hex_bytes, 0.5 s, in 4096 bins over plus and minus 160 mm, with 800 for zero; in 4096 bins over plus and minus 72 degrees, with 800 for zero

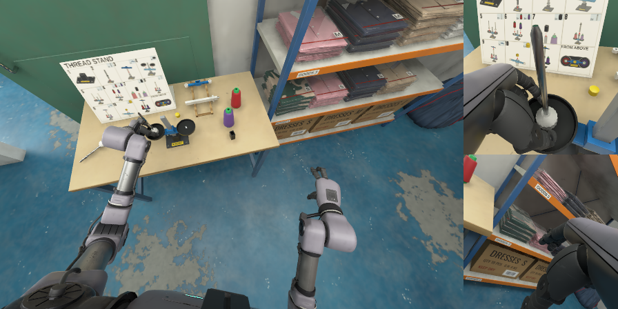R 325 620 139, 13 90 41, 19 -42 89, 96, tips 15 -12 123, 26 105 124, 5 106 125, -11 40 66, -27 38 59. L -374 625 391, 38 88 30, 74 -9 -67, 24, tips 15 -19 124, 23 -74 125, 5 -44 74, -11 -40 66, -27 -38 59. Base. Head 9 67. Camera 738, 0 92 40, 100 0 0

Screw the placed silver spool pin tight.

80080080080080080000080080080080080080080080080080080080080080080080683B819ABD8702AABF7800800800800800800800800800800800800800800800800800800800800
